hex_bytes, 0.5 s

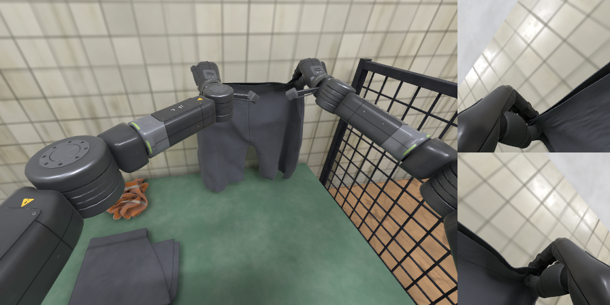R 237 186 716, -4 53 85, -8 -85 53, 0, tips 17 39 125, 22 52 126, 6 48 125, -12 47 122, -28 49 109. L -74 186 670, -30 52 80, 8 85 -52, 0, tips 14 -37 124, 22 -49 125, 4 -48 126, -12 -47 122, -28 -88 110. Base. Head -9 34. Camera 1504, 0 57 82, 100 0 0

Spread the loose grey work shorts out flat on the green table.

800800800800800800FF7800800800800800800800800800800800800800800800800800800800800800FFF800800800800800800800800800800800800800800800800800800800800
